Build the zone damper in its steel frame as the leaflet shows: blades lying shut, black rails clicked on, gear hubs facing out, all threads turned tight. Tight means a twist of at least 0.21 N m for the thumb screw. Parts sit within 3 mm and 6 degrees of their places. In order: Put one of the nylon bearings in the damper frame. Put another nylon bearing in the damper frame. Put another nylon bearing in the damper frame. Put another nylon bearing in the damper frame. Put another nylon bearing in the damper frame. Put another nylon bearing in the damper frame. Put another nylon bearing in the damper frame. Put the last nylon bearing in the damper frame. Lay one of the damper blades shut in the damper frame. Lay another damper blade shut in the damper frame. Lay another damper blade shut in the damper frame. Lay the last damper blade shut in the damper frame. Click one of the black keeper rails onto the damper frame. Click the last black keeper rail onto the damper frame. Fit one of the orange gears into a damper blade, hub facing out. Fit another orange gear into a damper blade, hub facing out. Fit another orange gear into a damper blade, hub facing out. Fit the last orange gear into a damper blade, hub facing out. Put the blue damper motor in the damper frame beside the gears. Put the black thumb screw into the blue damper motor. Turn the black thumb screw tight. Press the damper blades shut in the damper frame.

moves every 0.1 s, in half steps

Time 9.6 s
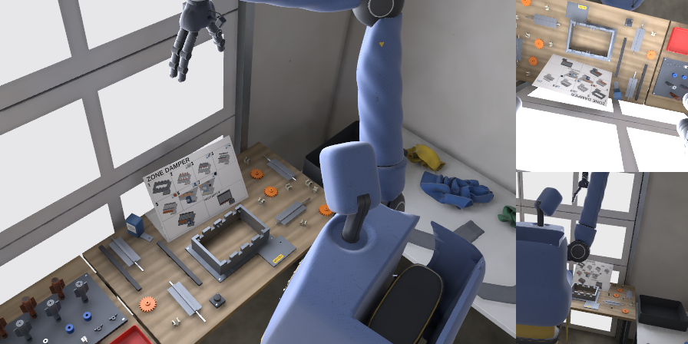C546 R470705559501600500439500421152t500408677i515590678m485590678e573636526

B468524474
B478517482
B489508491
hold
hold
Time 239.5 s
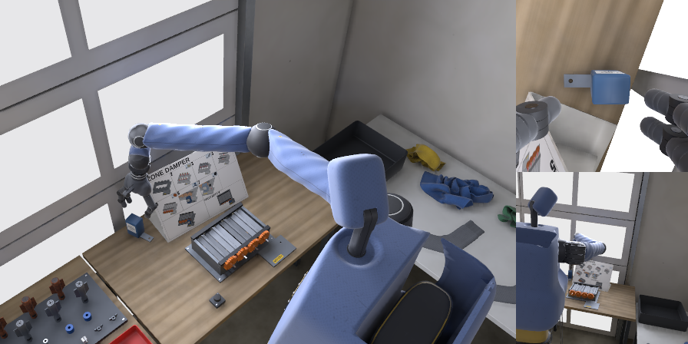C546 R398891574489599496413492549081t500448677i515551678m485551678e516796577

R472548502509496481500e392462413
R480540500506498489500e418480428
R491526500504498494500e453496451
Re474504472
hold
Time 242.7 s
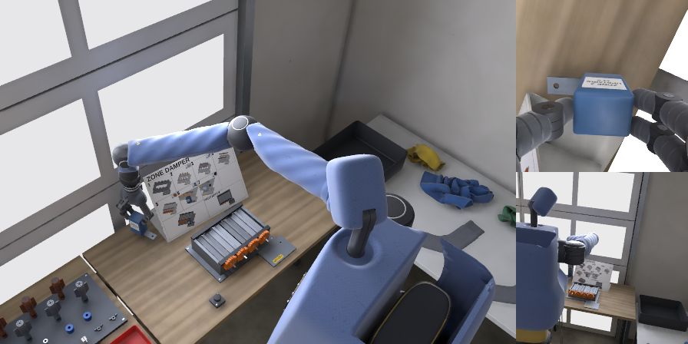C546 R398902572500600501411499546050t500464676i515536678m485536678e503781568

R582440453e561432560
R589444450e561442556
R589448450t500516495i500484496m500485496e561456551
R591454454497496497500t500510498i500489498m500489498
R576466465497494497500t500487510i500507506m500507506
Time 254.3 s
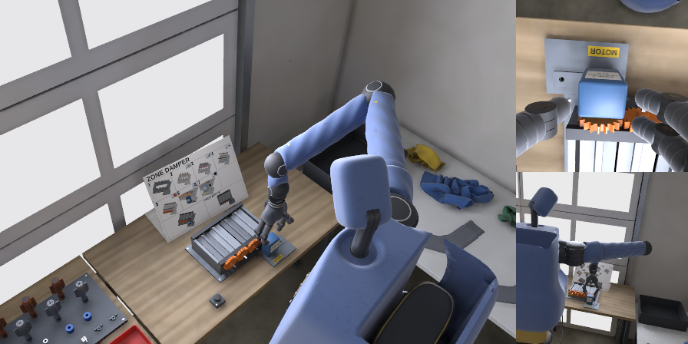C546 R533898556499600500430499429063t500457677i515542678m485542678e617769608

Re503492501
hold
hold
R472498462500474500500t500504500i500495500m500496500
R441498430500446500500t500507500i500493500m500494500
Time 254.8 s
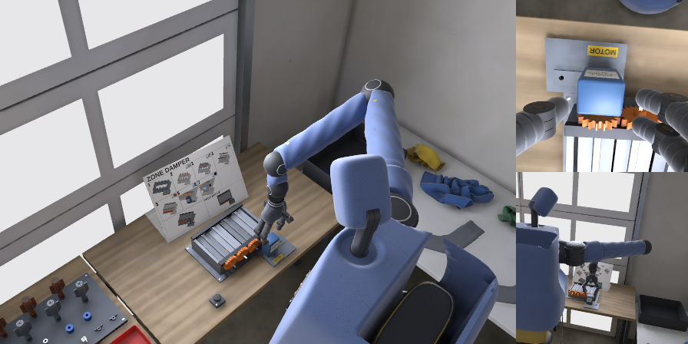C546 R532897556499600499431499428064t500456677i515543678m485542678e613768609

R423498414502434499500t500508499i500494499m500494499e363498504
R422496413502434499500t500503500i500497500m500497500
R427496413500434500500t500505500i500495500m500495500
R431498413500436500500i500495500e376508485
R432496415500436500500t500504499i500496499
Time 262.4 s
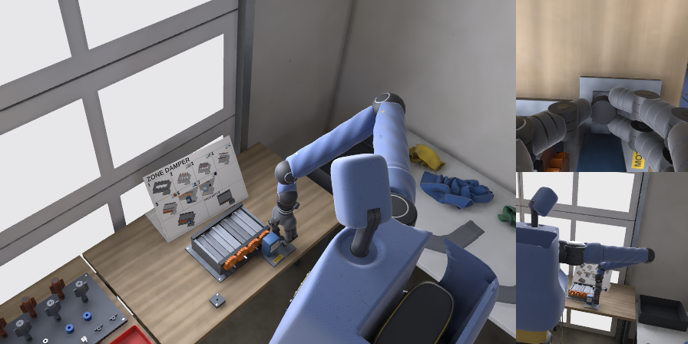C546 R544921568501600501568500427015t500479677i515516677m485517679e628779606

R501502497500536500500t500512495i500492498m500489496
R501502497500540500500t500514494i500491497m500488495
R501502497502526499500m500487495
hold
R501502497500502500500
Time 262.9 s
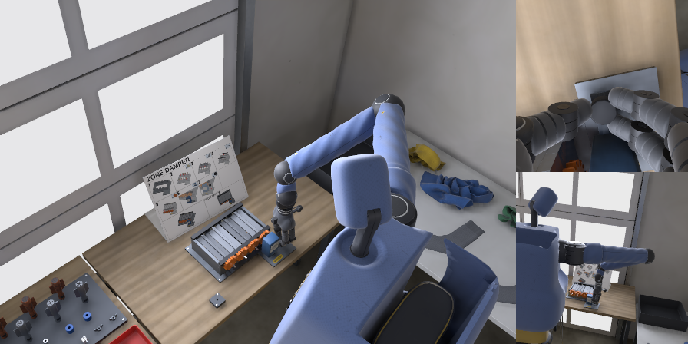C546 R544921568501600502549501413015t500479676i515516677m485517678e628780606

hold
hold
R503502497499500503500t500511496i500493498m500490497
R504500494495500504500t500504499i500498499m500497499
R506500493494500507500t500499500i500501500m500501500
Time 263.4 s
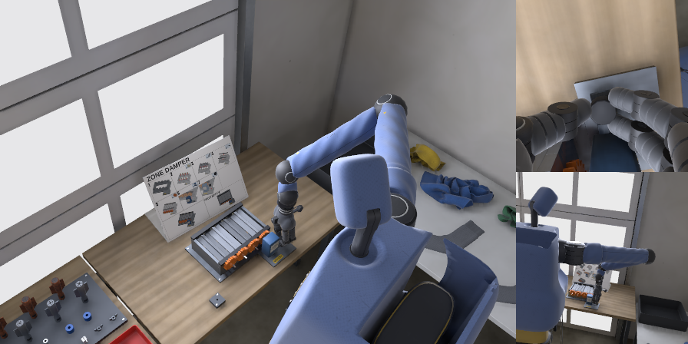C546 R544921568500600500549500413015t500479676i515516677m485517678e631780605

R507500492493500508500t500498500i500503500m500502500
R507500490493500508500t500498500i500504501m500504500
R507498490492500506500t500497499i500505500m500505500
R505498491492500506500t500489500i500514501m500513500
R505498491492500506500t500486499i500515500m500514499
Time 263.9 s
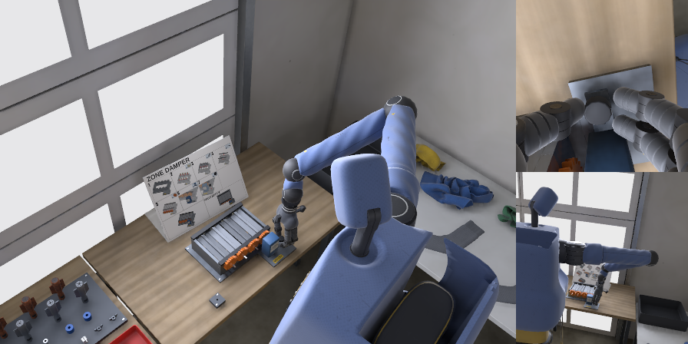C546 R545921567494600493549497413031t500470676i515523678m485524678e639780603

R503496492494500507500t500487500m500510500
R505494496494500507500t500497500m500505500
R505496496494500505500t500503500i500502500
R505496496495500504500
R519498493
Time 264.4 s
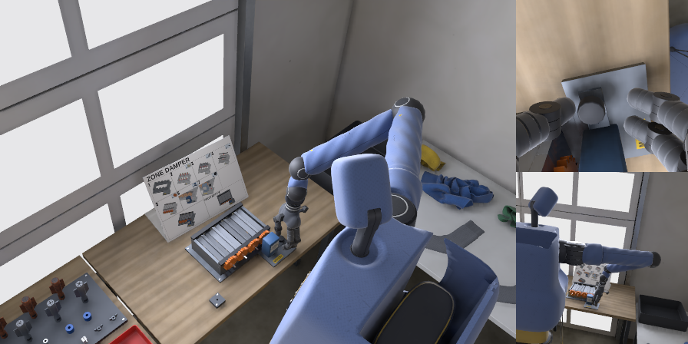C546 R546921566489599488549495413049t500463676i515534678m485534678e645780601

R533498491
R537498485e538494487
R534498478t500503500e530496488
R521498468e517498494
R508498459t500504500
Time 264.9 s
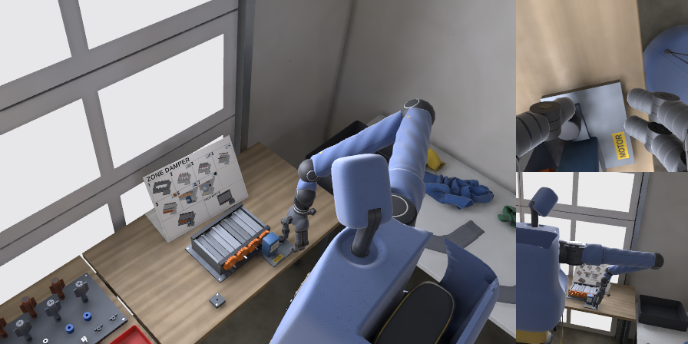C546 R554921562488599488549495413050t500462677i515534678m485534678e653779599

R490496459t500504500
R473496462
R459498473498498501500t500501500
R456498490t500497500
R459500508t500494501
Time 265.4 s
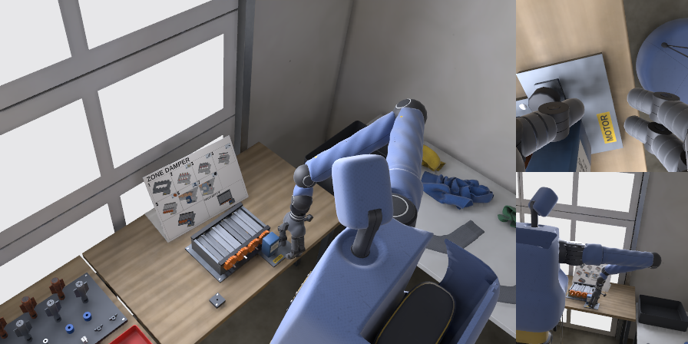C546 R549921555489599487548494413040t500472675i515534678m485534678e645781601

R466500522t500491502
R479500532t500489502
R494500540t500486503
R511500539t500486503
R527500534t500489502e533488491
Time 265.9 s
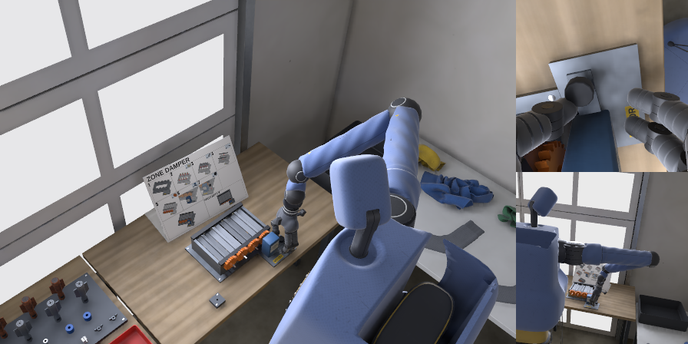C546 R543920561488598487550495413047t500464677i515534678m485534678e643781602

R536500521
R538496507t500500499
R535496490t500505499
R528496480t500506499
R517498470
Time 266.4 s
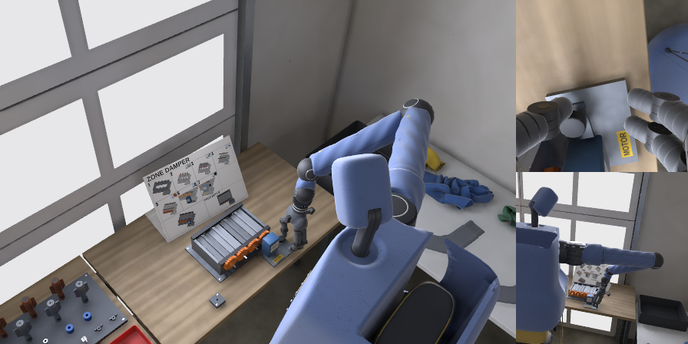C546 R553921563488598487549494413052t500460677i515534678m485534678e652779599

R507500462t500505499
R491500458t500506499
R474498459t500506499
R458496471t500503500
R455498488t500498501e457502516
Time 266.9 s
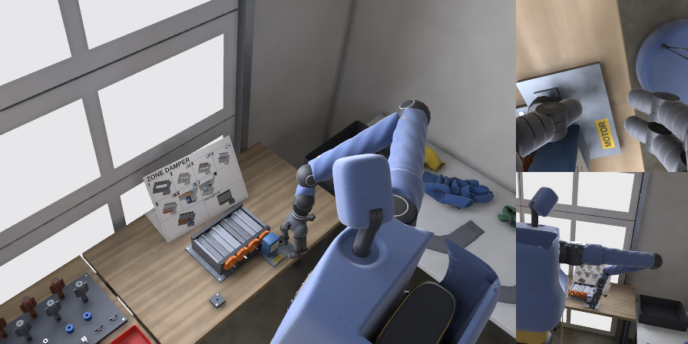C546 R551921555488599488548495413041t500470675i515534678m485534678e648781601

R459500508t500495502e464498512
R465500520t500492502
R479498532t500489503
R494500540t500486503
R512500541t500487502
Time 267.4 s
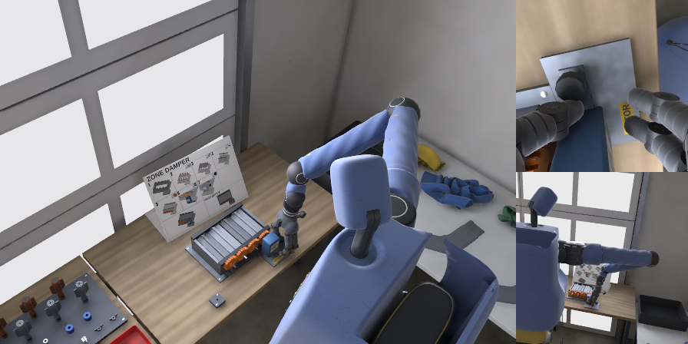C546 R543921560488598487550495413044t500468676i515534678m485534678e641781603

R527500534t500489501
R536500521
R538498507t500501500
R534496489t500505499
R527496481t500506499
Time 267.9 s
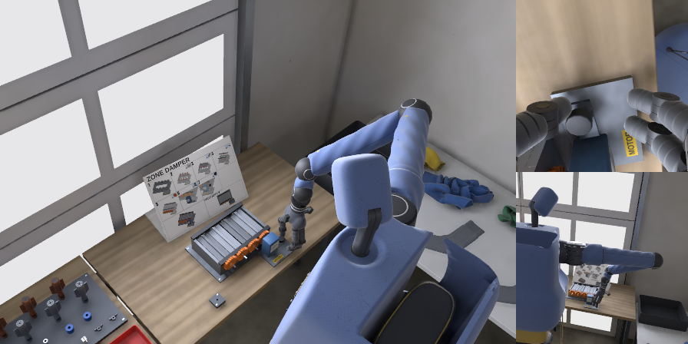C546 R552921564488598487549494413053t500459677i515534678m485534678e651780600

R516498486t500505499
Rt500506499
hold
R500498496t500505499
R501498493t500504500
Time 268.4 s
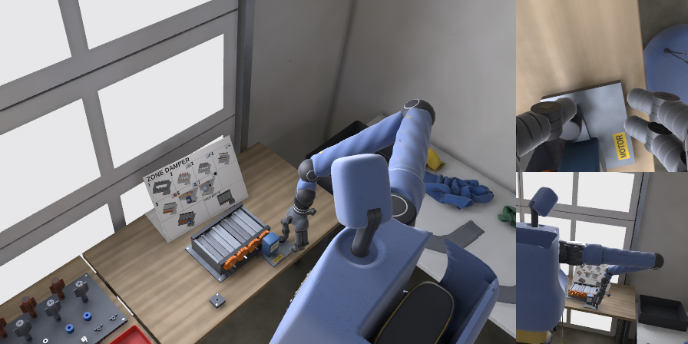C546 R554921563488599487549494413048t500464676i515534678m485534678e653780599

R502498479
R500496467
R490496460e481500507
R474498463t500501500
R461498474t500499500
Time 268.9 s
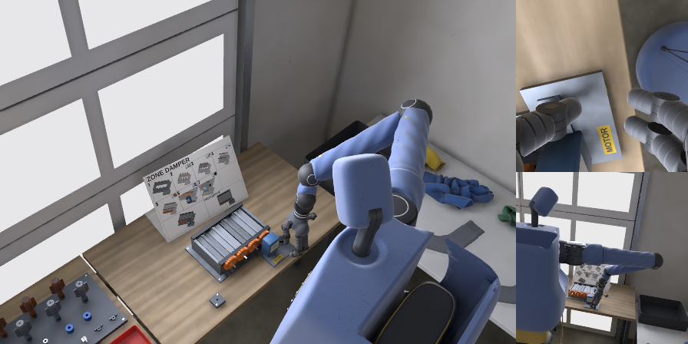C546 R553921556489599487548494413042t500469676i515534678m485534678e649780600

R457498489t500496501
R459498508t500493501
R466498522t500491501
R478500532t500488502
R492500541t500486503
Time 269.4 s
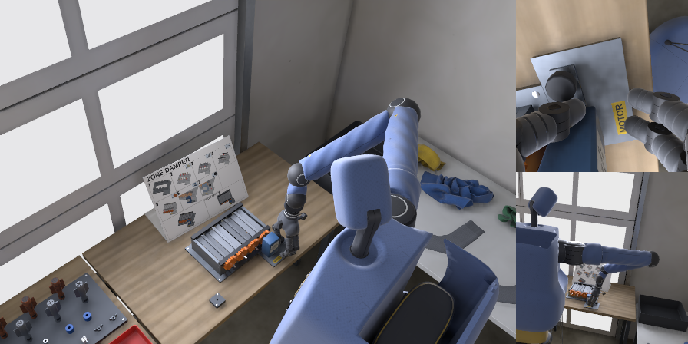C546 R544921557489598487549494413040t500471675i515534678m485534678e641781603

R512500541t500486503
R527500534t500489502
R536500521
R536496507t500502499
R533496491t500506499
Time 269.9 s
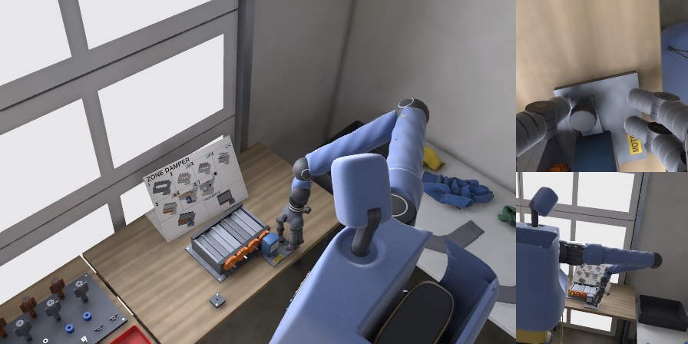C546 R550921565488598487549494413054t500457678i515534678m485534678e649780600

R528498478t500506499
R519498469t500505499e515496495
R507498462t500506499
R491498458t500507499
R475498461
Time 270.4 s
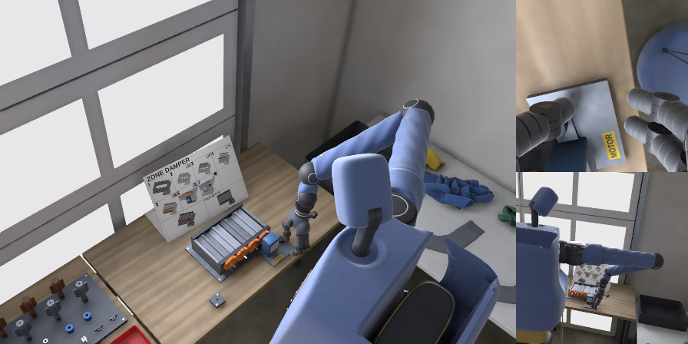C546 R555922559489599488548494412047t500464676i515534678m485534678e652780599

R458496471t500503500
R453496489t500499501
R457498507t500496501
R465500520t500493502
R479500532t500490502
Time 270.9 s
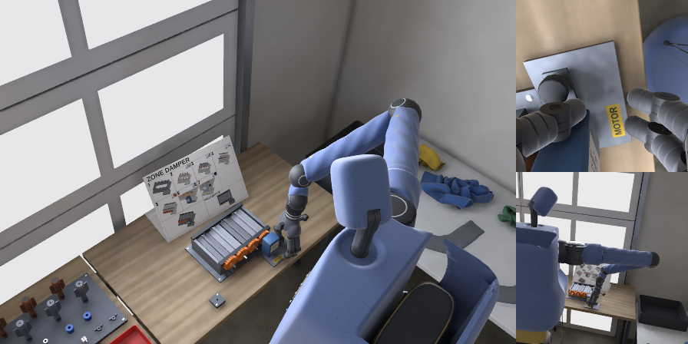C546 R545921556489599487549494413038t500473675i515534678m485534678e642782602

R492500541t500488503
R510500541t500487502
R526500537t500488502e533490491
R522500519e522490494
R508496503t500499500
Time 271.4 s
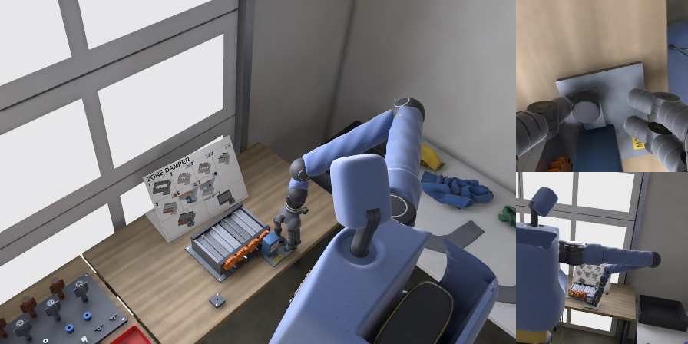C546 R547922565488598487549494413054t500458678i515534678m485534678e645780601

Rt500504499
Rt500506499
hold
Rt500505499
R510498498
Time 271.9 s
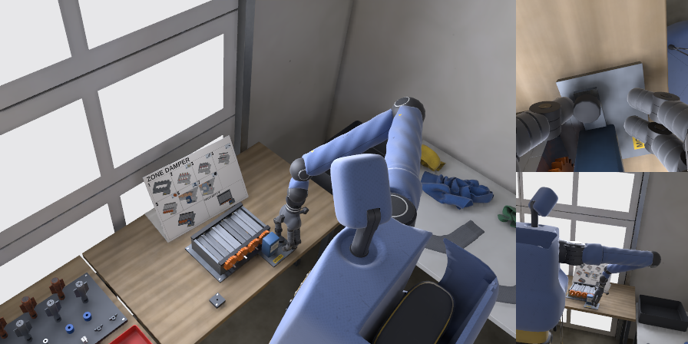C546 R546922565489599487549494413050t500461677i515534678m485534678e645780602

R524498500t500505499
R535498495
R537498485t500506499
R529498471
R515498462t500507499
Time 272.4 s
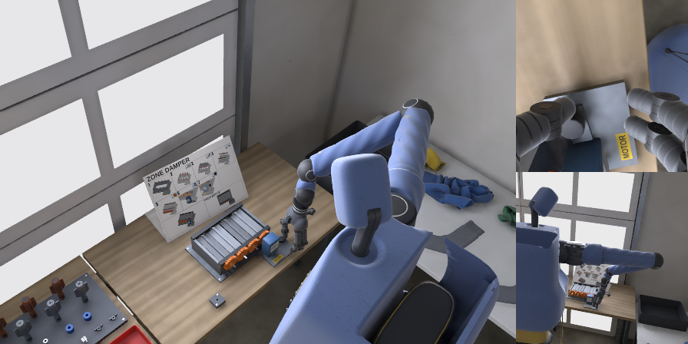C546 R553922563488599487549495413049t500463677i515534678m485534678e652779599

R500498458
R487498462
R484496470
R496496478t500499500
R513498499t500497500
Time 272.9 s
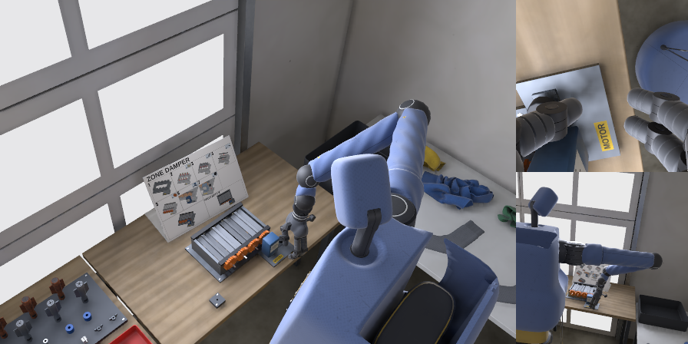C546 R553921555489599487549494413043t500469676i515534678m485534678e649781600

R527498529t500496501
R517498552t500496501
R493498556e504488500
R463498544
R440496523
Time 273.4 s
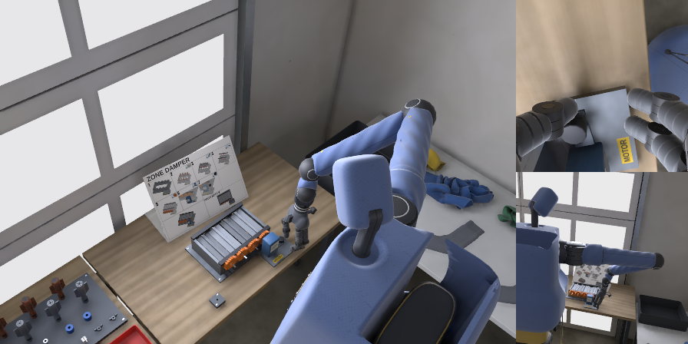C546 R553922566488598487549494413047t500464677i515534678m485534678e652779599

R447496500
R476496482
R509498481
R531496490
R538496491
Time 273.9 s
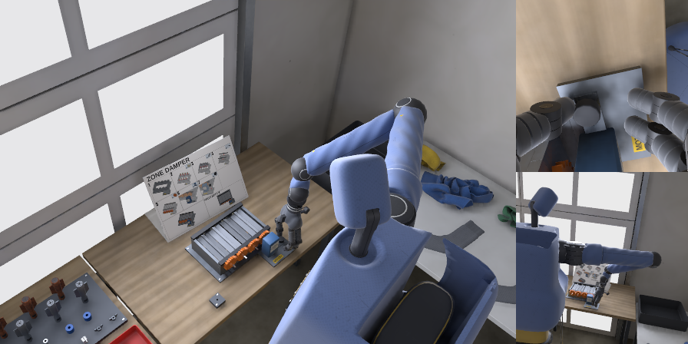C546 R548922565489599487549494413050t500462677i515534678m485534678e648780601

R536498483t500503499
R525500473
R514498463t500504499
R500498458t500504499
R488498459t500505499e481504507
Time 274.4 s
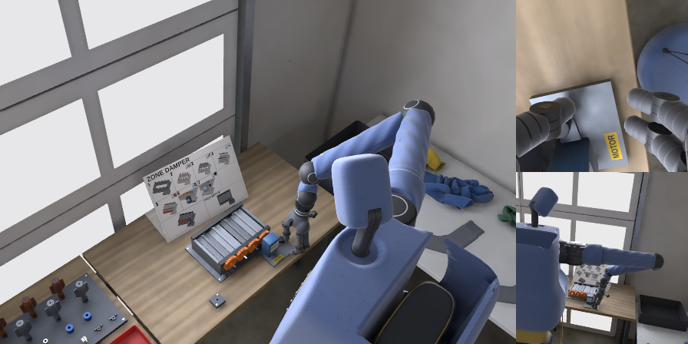C546 R555922560489599488548495412049t500463676i515534678m485534678e652780599

R482496466e479502507
R490496474e493498503
R510498498t500499501
R525498530t500498501
R517498552t500498501
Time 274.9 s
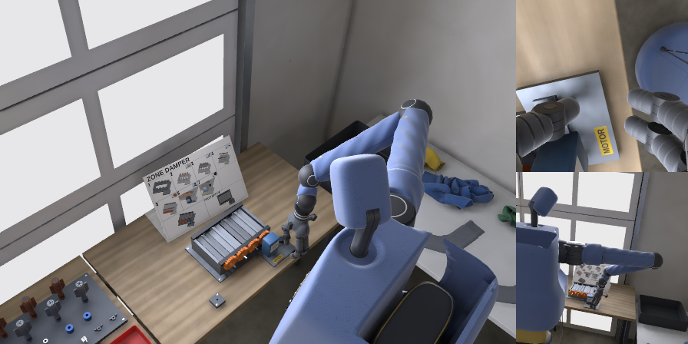C546 R554922556489599487549494413045t500466676i515534678m485534678e652780599

R493498556t500498500
R463496544
R439496521t500499500
R446496503
R472498497
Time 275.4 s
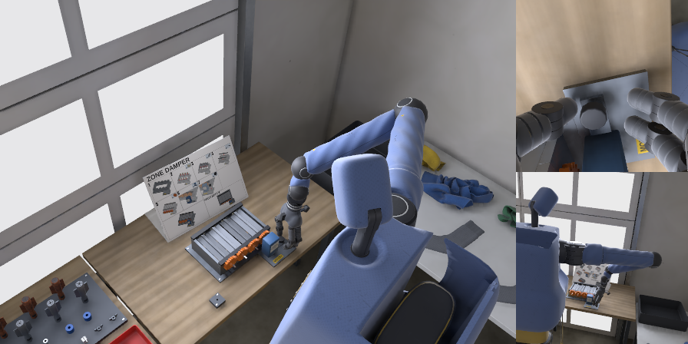C546 R546922567489598487549494413047t500464676i515534678m485534678e646780601

hold
hold
hold
hold
R492498502504486505500t500508500i500492500m500492500
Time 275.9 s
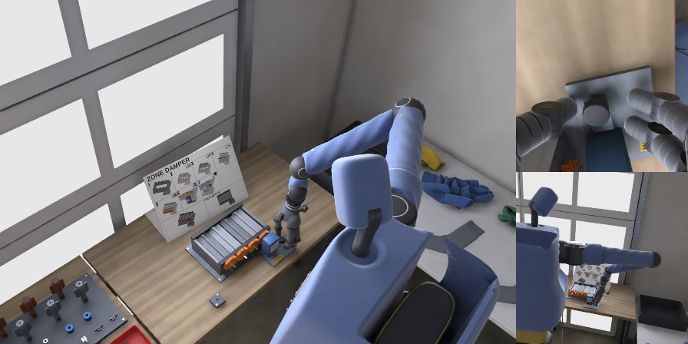C546 R546922567489598487549494413048t500464677i515534678m485534678e645780602

R489500505507472510500t500503500i500498500m500498500
R493498503503462507500t500512497i500491498m500490498e504494500
R497498499502458504500t500505500i500496500m500495500e486492504
R497496497501460502500
R498498496500466500500t500501501i500498501m500498501
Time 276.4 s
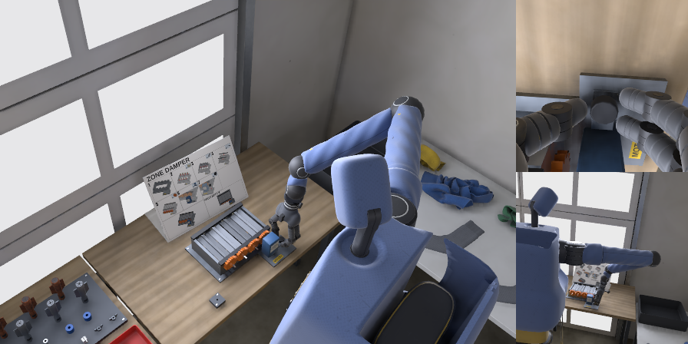C546 R544922568488598486574500433030t500474676i515526677m485526678e644779602

R501496497500478500500t500507498i500495499m500495499
Rt500518493i500486496m500486495
Rt500502500i500498500m500497500
Rt500496502i500503502m500504502
Rt500500501i500501501m500500501
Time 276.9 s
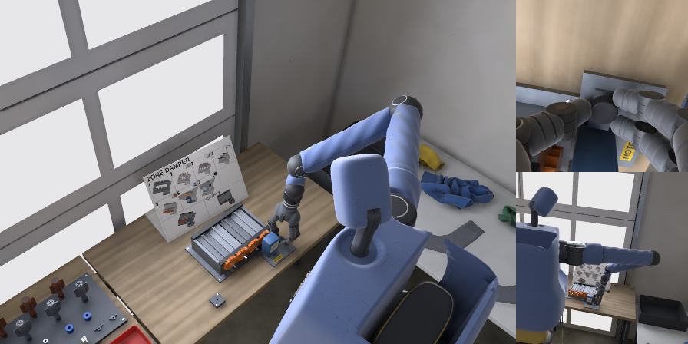C546 R544922568489598485580500440021t500478676i515521677m485521678e643779602

Rt500513495i500490497m500490497
Rt500525489i500481493m500481493
Rt500527486i500481492m500480491
R500498496500502500500t500527487i500481493m500480492
R500496496500516500500m500480492
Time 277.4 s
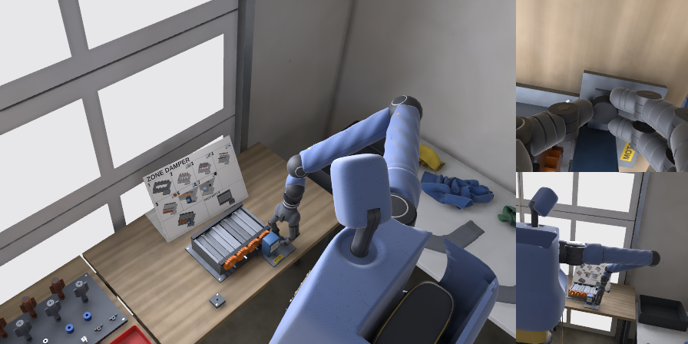C546 R544922568489598485580499440014t500481675i515517676m485518677e642779602

R503496497500530500500
R503496497502536499500
R502496495502538499500
R500496496500538500500
R500496496501538502500
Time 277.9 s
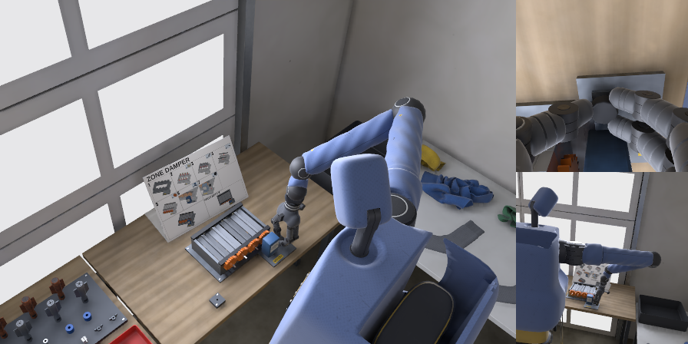C546 R544922568486598488561499421014t500480675i515516676m485517677e646780601

R501496497501532502500
R501496497501524502500
R500496496500514500500
hold
hold
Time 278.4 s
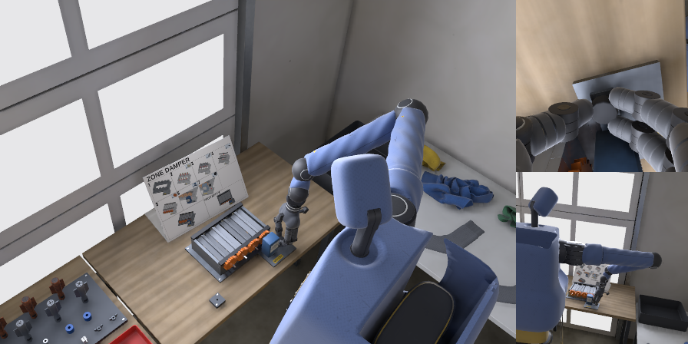C546 R544922568484598491544499410014t500480675i515516676m485517677e647781601

R499496498501500502500t500520491i500487495m500485494
R499496498501494502500t500507497i500495498m500495498e500492500
R499496498500482500500t500499500i500501500m500501500e493490503
R499498498500468500500t500498500i500502500m500502500
R498498496500458500500
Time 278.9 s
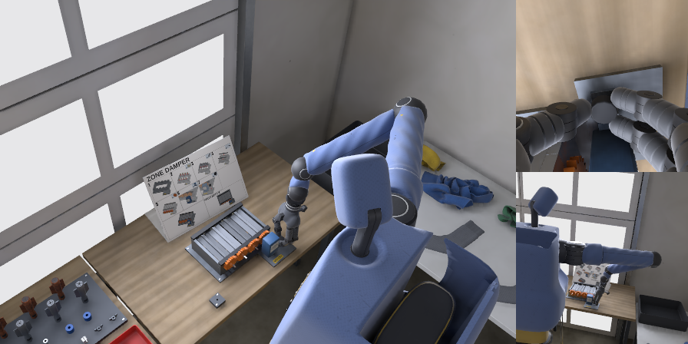C546 R544922568485598489555499417018t500478675i515518677m485519677e646779601

R499498498500454500500
R499498498500456500500
R499498498500462500500i500499500
R498496496500478500500
Ri500498500
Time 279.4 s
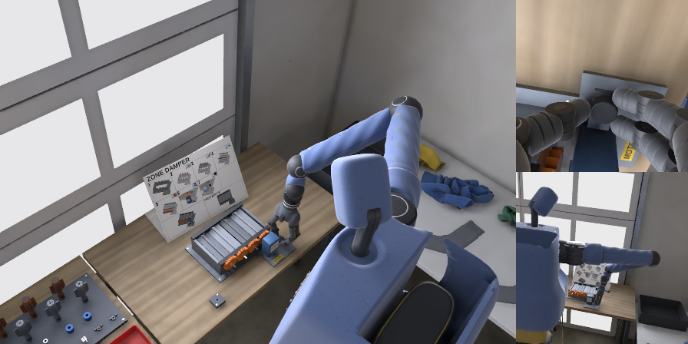C546 R544922568489598485580499440020t500477675i515520677m485520677e643779602

Ri500498499
R501498497500500500500t500501499
Ri500498499
Rt500497501i500502501m500498501
Ri500503501
Rt500497502i500503501m500497501
Rt500503500i500498500m500497499
Rt500516494i500488496m500489495
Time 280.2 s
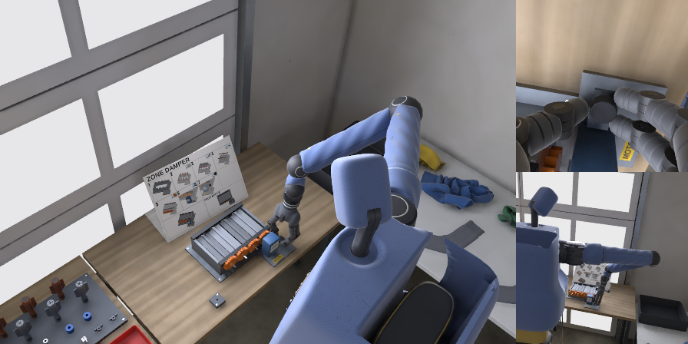C546 R544922568489598484580499440022t500475676i515521678m485519678e642779602

Rt500526488i500480492m500481491
Rt500524489i500482493m500481492
Rt500518493i500486495m500484494
R501494497500502500500t500517494i500487496m500485495
R501496497500516500500
R501496497502530499500t500517493
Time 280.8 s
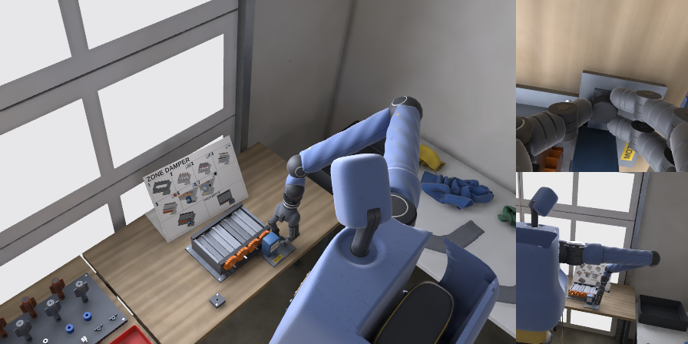C546 R544922568489598485577499437015t500480675i515517677m485517677e643779602

R501496497502536499500t500518492i500486495m500484494
R501496497500536500500t500522490i500484493m500482492
R501496497501538502500t500524488i500482492m500479491e519500493
R501496497501538502500t500526488i500481492
R501496497501532502500
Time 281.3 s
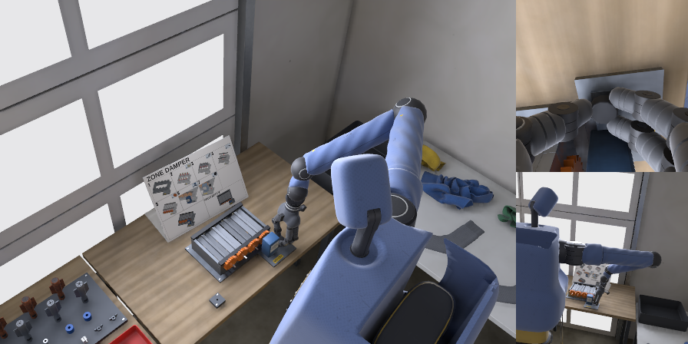C546 R544922568485598489556499417014t500480675i515516676m485516677e646780601

R501496497500524500500
R501496497500514500500
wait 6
R501494497
hold
hold
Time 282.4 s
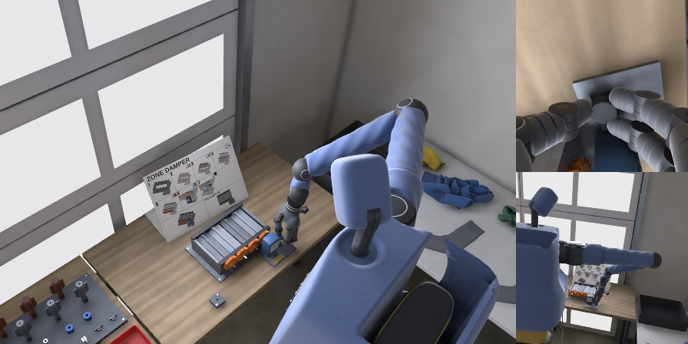C546 R544922568484598491544499410014t500480675i515516676m485517677e647780601

R501496497500500500500t500513495i500490497m500489496
R501496497500496500500t500499500i500499500m500499500
R501496497500482500500t500499500i500501500m500501500
R501496497500468500500t500498500i500503500m500502500
R499496498500458500500e489492505
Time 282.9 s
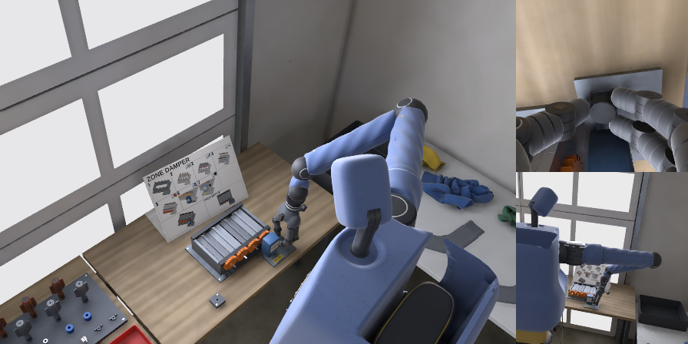C546 R544922568485598489555499417019t500477676i515518677m485519678e647780601

R499496498500454500500
R499496498500458500500
R499498498500464500500m500501499
R499498498500478500500
hold
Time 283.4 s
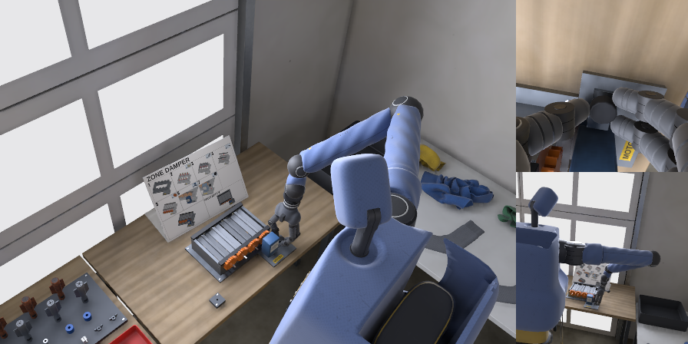C546 R544922568489598484580499440021t500477676i515520677m485520677e643779602

hold
Rt500502501i500498501m500498501
Rt500500501
Rt500498501i500497501m500497501
Rt500498500i500496500m500501500
Rt500506498i500497499m500497499
Rt500518493i500489495m500488495
Rt500527488i500481491m500480492
